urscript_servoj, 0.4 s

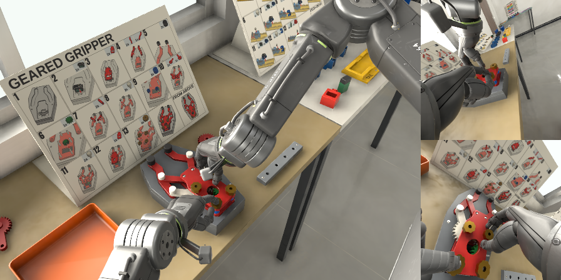R joints 114 25 -126 118 63 -73 122, 488 -94 76, -2 2 -100, 92 -38 -2, 26, tips 12 20 105, 21 59 106, 6 59 106, -8 34 56, -18 33 49. L joints 70 46 -84 114 90 -39 -2, 428 8 63, -15 -29 -95, -40 89 -21, 0, tips 27 -65 79, 25 -92 102, 4 -33 53, -8 -32 49, -19 -31 46. Torso joints 605. Base. Camera 200 315 701, 40 -57 -72, -81 -59 1
servoj([1.9863, 0.4314, -2.1992, 2.0681, 1.0967, -1.2752, 2.1358]) # right
rq_move(172) # right
set_thumb([0.012, 0.020, 0.105]) # right
set_index([0.021, 0.059, 0.106]) # right
set_middle([0.006, 0.059, 0.106]) # right
set_ring([-0.008, 0.034, 0.056]) # right
set_little([-0.018, 0.033, 0.049]) # right
servoj([1.2161, 0.7952, -1.4641, 1.9958, 1.5689, -0.6797, -0.0419]) # left
rq_move(255) # left
set_thumb([0.027, -0.065, 0.079]) # left
set_index([0.025, -0.092, 0.102]) # left
set_middle([0.004, -0.033, 0.053]) # left
set_ring([-0.008, -0.032, 0.049]) # left
set_little([-0.019, -0.031, 0.046]) # left
set_torso([0.605])
set_base([0.000, 0.000, 0.0000])

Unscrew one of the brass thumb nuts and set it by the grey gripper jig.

servoj([2.0781, 0.1515, -2.3237, 1.8595, 1.5349, -1.3634, 2.5661]) # right
set_thumb([0.013, 0.020, 0.105]) # right
set_index([0.020, 0.059, 0.106]) # right
set_middle([0.005, 0.059, 0.106]) # right
set_ring([-0.008, 0.034, 0.055]) # right
set_little([-0.018, 0.033, 0.050]) # right
servoj([1.2154, 0.7944, -1.4652, 1.9956, 1.5654, -0.6786, -0.0386]) # left
set_index([0.023, -0.092, 0.102]) # left
set_ring([-0.008, -0.032, 0.050]) # left
set_little([-0.018, -0.032, 0.046]) # left
set_base([0.000, 0.000, -0.0001])
